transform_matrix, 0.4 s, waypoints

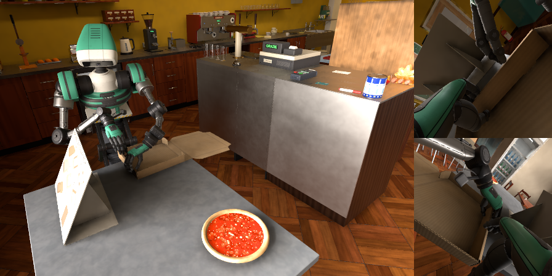R 487 -25 846, 12 3 -99, 98 16 13, 96, tips 15 -12 123, 21 106 124, 4 106 125, -12 107 122, -28 104 102. L 654 -8 800, 24 -28 -93, 1 96 -28, 13, tips 14 -35 123, 20 -64 125, 4 -63 124, -12 -64 121, -28 -66 109. Base. Camera 1814 -181 1532, -79 41 -46, 47 88 -3
right matrix: -0.163 0.979 0.123 0.487 0.987 0.160 0.028 -0.025 0.008 0.126 -0.992 0.846; gripper: 0.096; thumb: 0.015 -0.012 0.123; index: 0.021 0.106 0.124; middle: 0.004 0.106 0.125; ring: -0.012 0.107 0.122; little: -0.028 0.104 0.102
left matrix: -0.972 0.011 0.236 0.654 -0.057 0.959 -0.279 -0.008 -0.230 -0.285 -0.931 0.800; gripper: 0.013; thumb: 0.014 -0.035 0.123; index: 0.020 -0.064 0.125; middle: 0.004 -0.063 0.124; ring: -0.012 -0.064 0.121; little: -0.028 -0.066 0.109
base: 0.000 0.000 0.000

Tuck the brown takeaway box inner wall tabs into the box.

right matrix: -0.163 0.979 0.122 0.487 0.987 0.160 0.028 -0.025 0.008 0.125 -0.992 0.845; index: 0.021 0.105 0.124; ring: -0.013 0.107 0.121
left matrix: -0.972 0.008 0.233 0.653 -0.059 0.958 -0.279 -0.007 -0.225 -0.285 -0.932 0.796; gripper: 0.000; thumb: 0.018 -0.059 0.113; index: 0.020 -0.048 0.120; middle: 0.004 -0.057 0.122; ring: -0.012 -0.061 0.120; little: -0.028 -0.063 0.109
